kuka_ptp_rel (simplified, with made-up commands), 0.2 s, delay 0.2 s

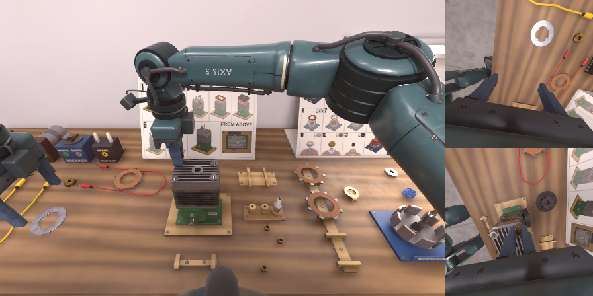R joints 105 -6 -99 69 -73 86 -16, 453 102 195, 0 0 -100, 100 -1 0, 14. L joints 116 83 -107 123 -83 95 -51, 345 361 186, 0 0 -100, 100 -1 0, 84. Torso joints 369. Base. Head 0 40. Camera 114 -1 506, 77 0 -64, 0 -100 0

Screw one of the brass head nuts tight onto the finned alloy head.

R: PTP_REL {A1 2.07, A2 -0.16, A3 -2.86, A4 0.25, A5 3.31, A6 -2.33, A7 23.13}
R: GRIP(8.0)
L: PTP_REL {A1 0.03, A2 -0.06, A3 0.03, A4 -0.06, A5 0.05, A6 0.05, A7 0.00}
